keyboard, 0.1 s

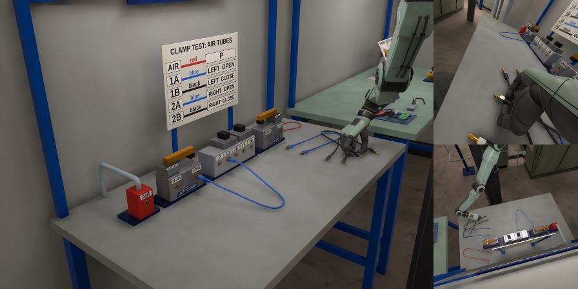R 561 692 1522, 6 99 -14, -92 0 -39, 8, tips 23 37 128, 24 76 130, 8 52 89, -13 49 79. Base. Camera 689, -1 38 92, 100 2 0

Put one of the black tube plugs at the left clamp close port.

> z3
